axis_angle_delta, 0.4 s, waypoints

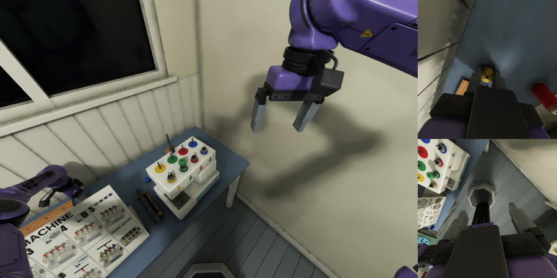R 389 -169 1267, 0 0 -100, 0 -100 0, 94. L 475 652 741, 0 0 -100, -46 -89 0, 28. Base. Camera 133 -2 1466, 73 -2 -68, -3 -100 0

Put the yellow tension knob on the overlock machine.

right position: 0.0 0.0 0.0
left position: 1.7 -11.8 9.9; rotation: 0.00 0.00 1.00 21.3; gripper: 0.0
base: 0.0 0.0 0.0
